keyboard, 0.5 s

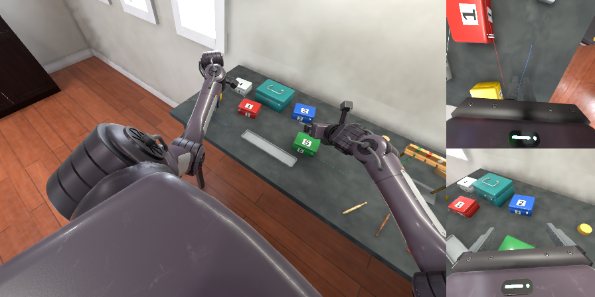R 352 520 492, 3 58 82, 100 0 -4, 110. L -32 557 640, 3 100 3, -51 5 -86, 10. Camera 1482, 0 80 59, 100 0 0

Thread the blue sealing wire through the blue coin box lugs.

R> d4 f4 w1 L> a2 f19 s4 k1 e10 j1
